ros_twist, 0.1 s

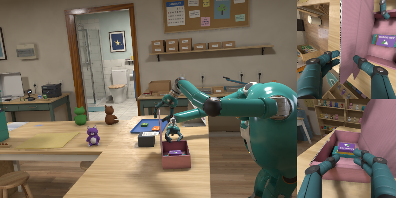R 558 -65 87, -8 95 -31, 98 13 15, 33, tips 0 -25 145, 12 24 147, -12 25 146. L 627 77 282, 57 4 -82, -82 -6 -57, 33, tips 0 25 146, 12 -24 147, -12 -25 147. Base. Camera 479 1663 732, 13 -97 -21, -99 -11 -8

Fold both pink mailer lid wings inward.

right_twist: {linear: {x: 0.000, y: 0.000, z: 0.000}, angular: {x: 0.00, y: 0.00, z: 0.00}}
right_gripper: {position: 0.034}
right_thumb: {thumb_x: 0.000, thumb_y: 0.000, thumb_z: 0.000}
right_index: {index_x: 0.000, index_y: 0.000, index_z: 0.000}
right_middle: {middle_x: 0.000, middle_y: 0.000, middle_z: 0.000}
left_twist: {linear: {x: 0.000, y: 0.000, z: 0.000}, angular: {x: 0.00, y: 0.00, z: 0.00}}
left_gripper: {position: 0.032}
left_thumb: {thumb_x: 0.000, thumb_y: 0.000, thumb_z: 0.000}
left_index: {index_x: 0.000, index_y: 0.000, index_z: 0.000}
left_middle: {middle_x: 0.000, middle_y: 0.000, middle_z: 0.000}
cmd_vel: {linear: {x: 0.000, y: 0.000}, angular: {z: 0.00}}
